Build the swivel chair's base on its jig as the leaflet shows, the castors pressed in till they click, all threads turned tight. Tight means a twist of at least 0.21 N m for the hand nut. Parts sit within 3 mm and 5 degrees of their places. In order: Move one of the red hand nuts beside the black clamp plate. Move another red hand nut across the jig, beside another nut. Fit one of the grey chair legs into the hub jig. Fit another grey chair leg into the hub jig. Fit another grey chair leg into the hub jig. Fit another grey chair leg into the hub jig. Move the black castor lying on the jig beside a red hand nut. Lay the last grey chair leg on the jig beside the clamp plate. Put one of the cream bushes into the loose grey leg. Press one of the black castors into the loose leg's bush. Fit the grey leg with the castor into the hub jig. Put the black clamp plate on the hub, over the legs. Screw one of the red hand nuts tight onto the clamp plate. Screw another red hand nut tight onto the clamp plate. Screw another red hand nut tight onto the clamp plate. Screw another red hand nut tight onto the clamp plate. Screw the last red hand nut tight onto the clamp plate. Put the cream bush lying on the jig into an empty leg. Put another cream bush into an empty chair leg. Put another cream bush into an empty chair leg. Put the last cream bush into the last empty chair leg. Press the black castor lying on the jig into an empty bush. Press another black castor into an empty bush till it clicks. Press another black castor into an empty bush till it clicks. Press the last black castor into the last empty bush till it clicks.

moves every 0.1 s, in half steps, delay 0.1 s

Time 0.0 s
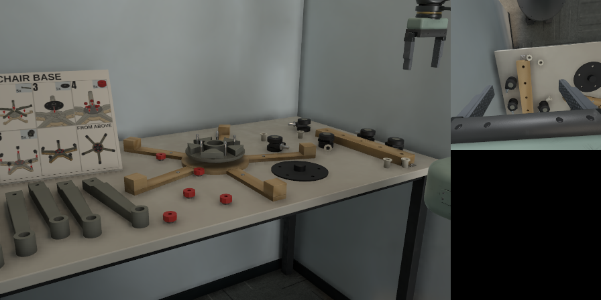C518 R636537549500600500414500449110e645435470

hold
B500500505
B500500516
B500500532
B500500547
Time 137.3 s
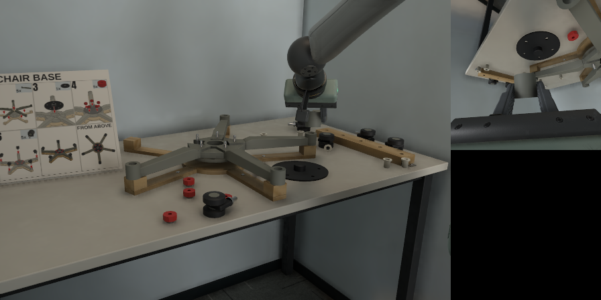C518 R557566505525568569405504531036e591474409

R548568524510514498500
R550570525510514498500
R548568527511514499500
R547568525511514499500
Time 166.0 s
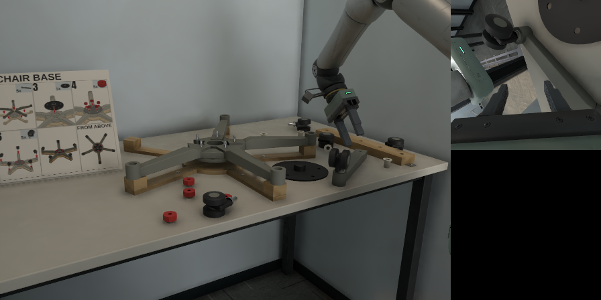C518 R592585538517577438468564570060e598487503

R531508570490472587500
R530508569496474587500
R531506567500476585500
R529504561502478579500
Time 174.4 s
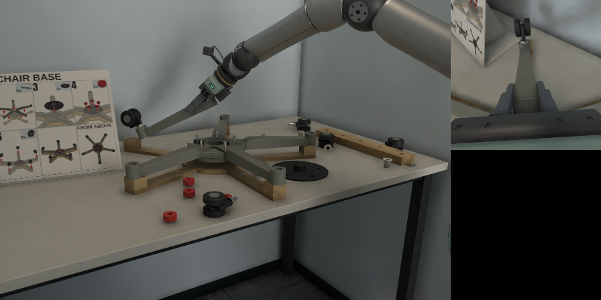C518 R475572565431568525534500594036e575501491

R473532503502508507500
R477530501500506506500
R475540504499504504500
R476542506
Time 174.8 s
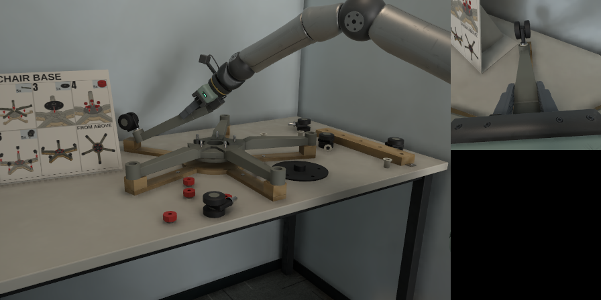C518 R472575565430565528538502592036e574504491

R479536506500502500500
R476536506
R476538506
hold
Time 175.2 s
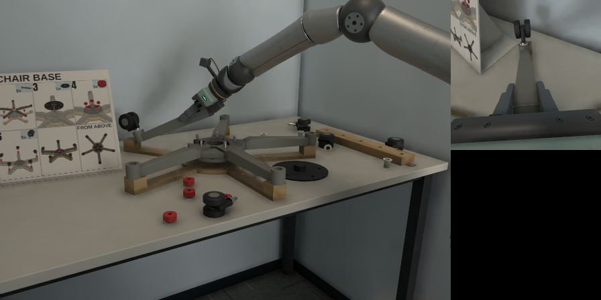C518 R472577565429564528538502592036e574505493

R475538507
R475538507500502497500
hold
R495508503497500500500
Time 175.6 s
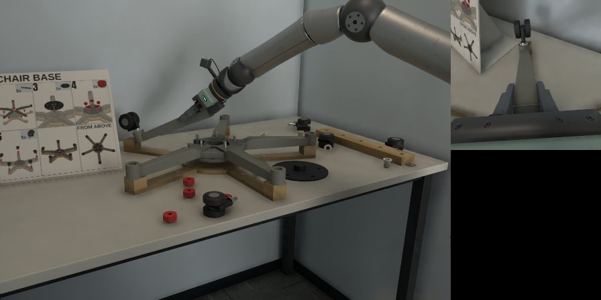C518 R472577565428564528538502592036e575505493

hold
hold
hold
hold
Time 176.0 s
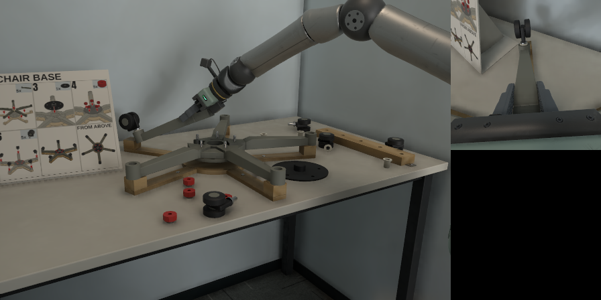C518 R472577565428564528538503592036e575504493

R493508502
R494508500
R497506500
hold
R500504500
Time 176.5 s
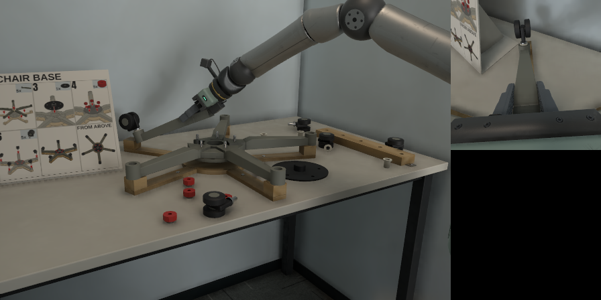C518 R472577565428564528538503592036e575504493

R501504498
R501498498
R502488501
R500480503
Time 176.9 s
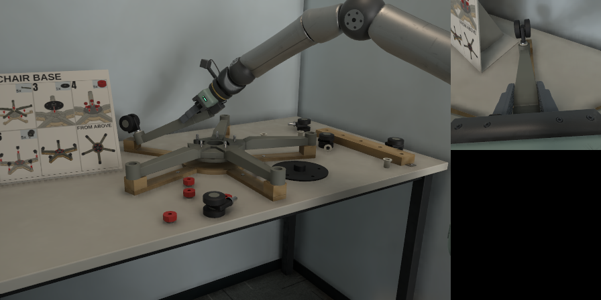C518 R473577565429565527538503592036e575503493

R500472503503500503500
R499470502
R500472500
R500476500
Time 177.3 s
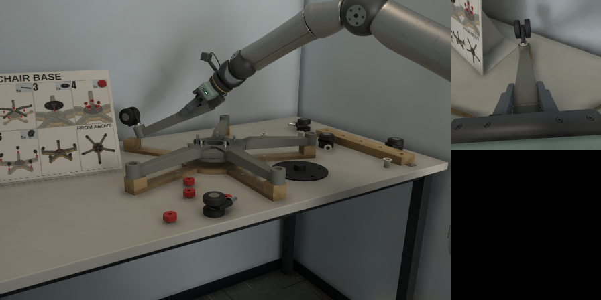C518 R473572565429565528538502592036e576500491

R500484503
R499494502
hold
hold
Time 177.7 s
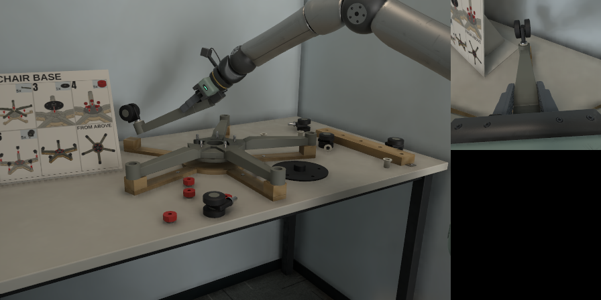C518 R473570565429564528538502592036e576500491

R493500502
R489502504
R481506507
R475508510
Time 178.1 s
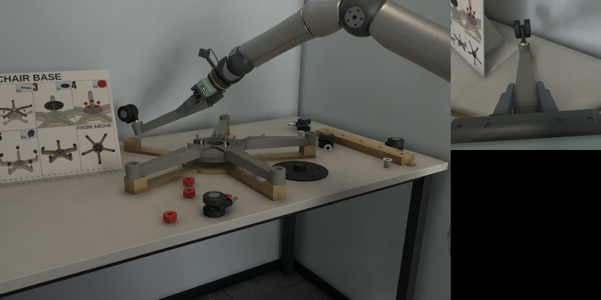C518 R470571566429564528538502592036e574503491

R476514509
R482514505
R490516502
R497520500502500501500
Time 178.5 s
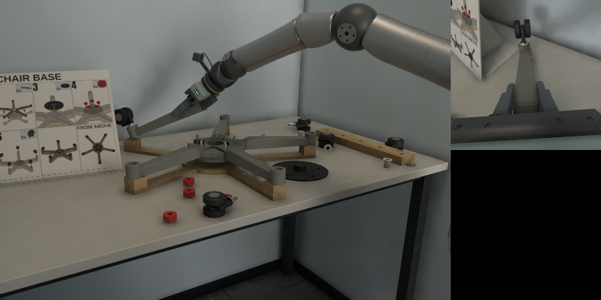C518 R466574567429564528538502592036e571510492

R500524500501502498500
R503532500498502493500
R501534498499502492500
R501530498499502492500
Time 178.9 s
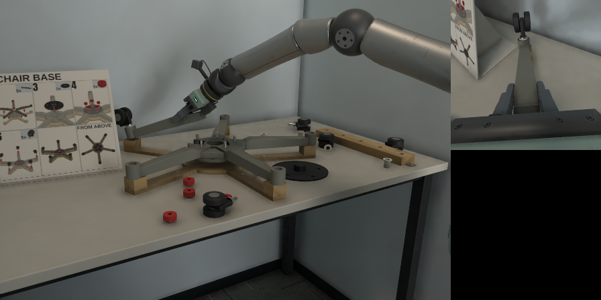C518 R466580567430565529539501592036e570513492

R501528498498502493500
R501528498498500493500
R502520501500500494500
R500514500
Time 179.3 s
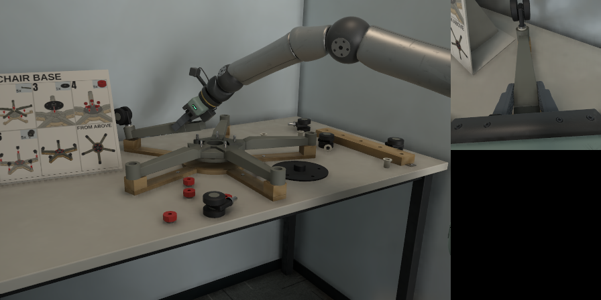C518 R466586567433568529540500592035e568517492

R500506500
hold
R503500500
hold
hold
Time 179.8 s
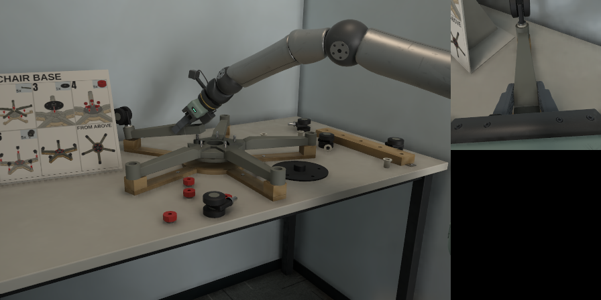C518 R466586567433568530540500592036e568517492

R500502500
R500504500
R500506500
R502506501
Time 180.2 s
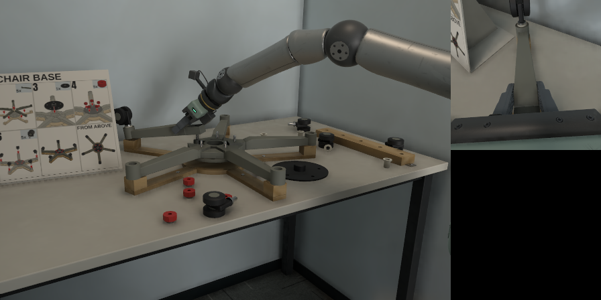C518 R466587567433568530540500592036e568518492

R502508501
R503508500
R501510498
R501510498
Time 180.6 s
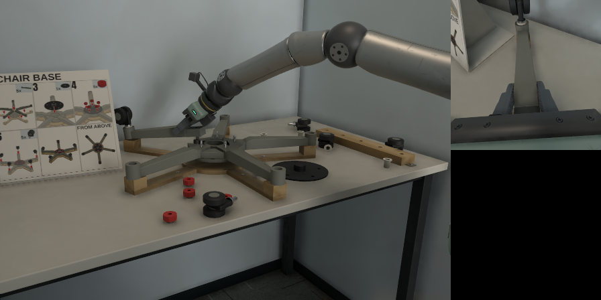C518 R466588568433568530540500592036e568518492

hold
hold
hold
hold
R500502500500500500500
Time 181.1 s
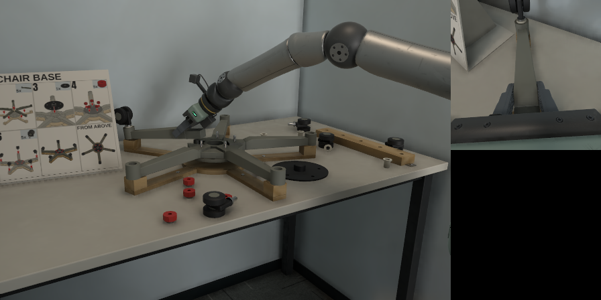C518 R466589567433568530540500592036e568519492

R500500500502500504500
R500498500502500507500
R499494502503500508500
R499492502506500511500
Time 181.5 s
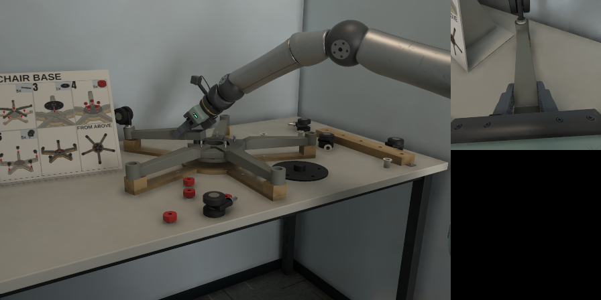C518 R466590567430565530540500592036e570517494

R499494502505500512500
R500494500504500511500
R500496500504500511500
R500494500505500510500
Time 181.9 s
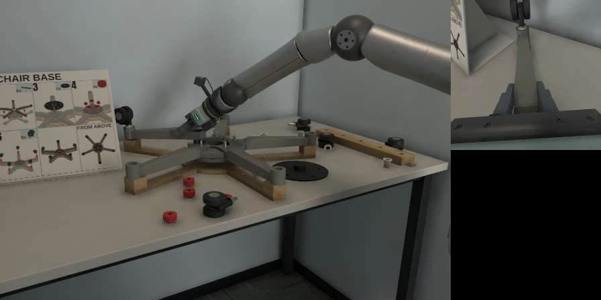C518 R466589567426558533540500592036e575515500

R502494501503500508500
hold
hold
R500496500502500501500
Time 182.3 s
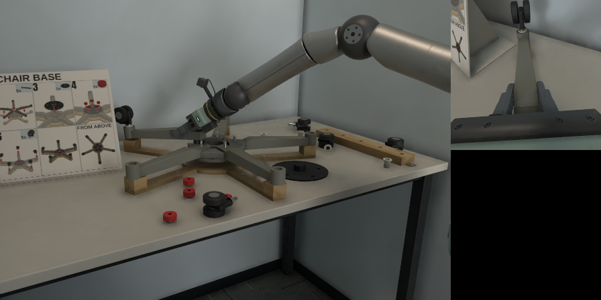C518 R466589567424556533540500592036e579515504

hold
hold
R503498500500500503500
R503500500
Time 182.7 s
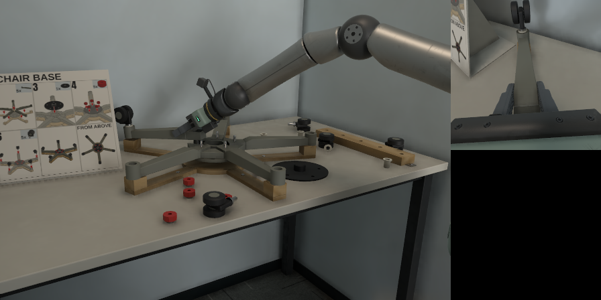C518 R466589567424555534540500591036e580515506

R503504500500500503500
R501506498
R504504498502500504500
R504500498502500504500
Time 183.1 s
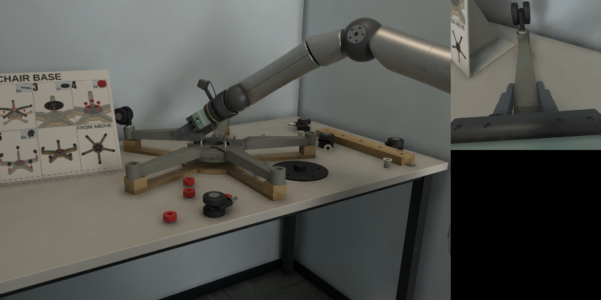C518 R466590567423553535540499591036e584518511

R506500500500500503500
R506498500502498504500
R503500503
R500502503500500503500
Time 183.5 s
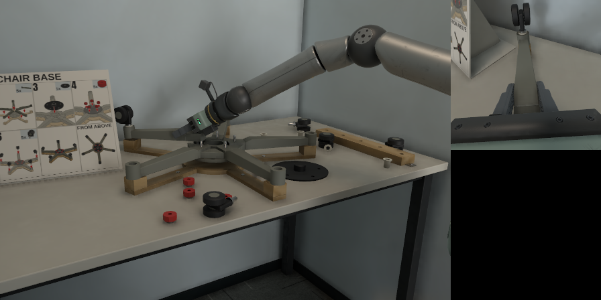C518 R466590568421551535540500592036e588521515

hold
R501504498502500504500
R501508498
R503512500500500503500
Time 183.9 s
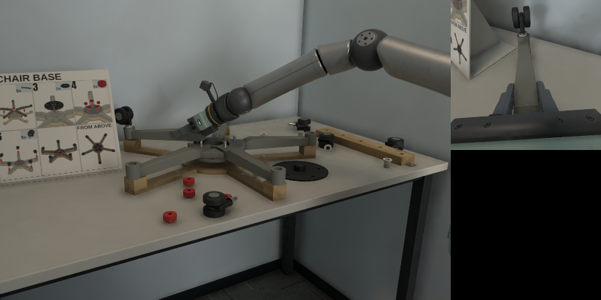C518 R466590568421549535540500592036e590524518

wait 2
R503510500
R503508500
R503504500
R501502498498500499514
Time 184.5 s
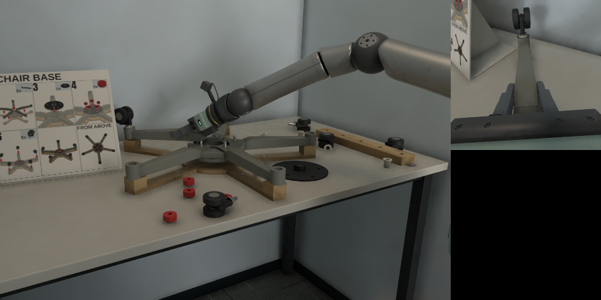C518 R466590568420549535540500592036e591525519

hold
hold
hold
hold
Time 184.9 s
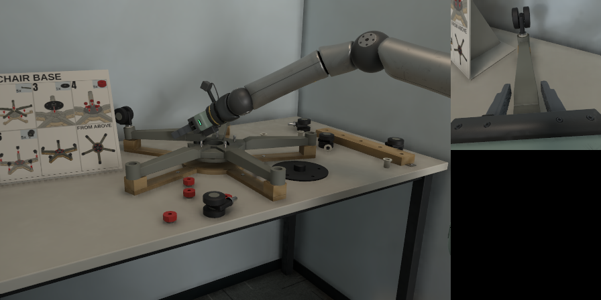C518 R466590568420549535540500592050e591524518

R500502500500500497500
R501504498498500496500
R501508496498500493500
R504512498497500492500
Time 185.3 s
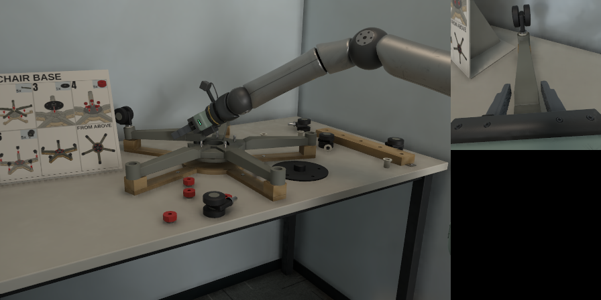C518 R467591567422552534540500592050e587521514

R504514495497498492500
R506506500497500492500e439474427
R504502501496500489500
R501498498496500486500
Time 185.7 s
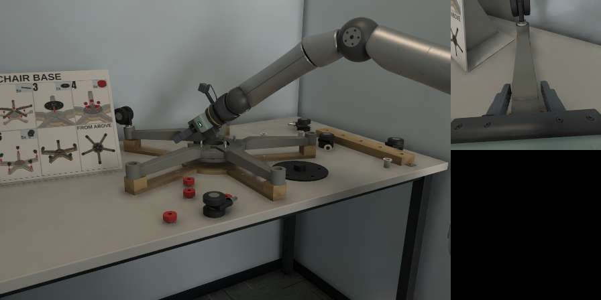C518 R467592567425558532539500592050e575515500

R507510501493502483500
R505510497495502485500
R505508497496500486500
R506506500498500490500
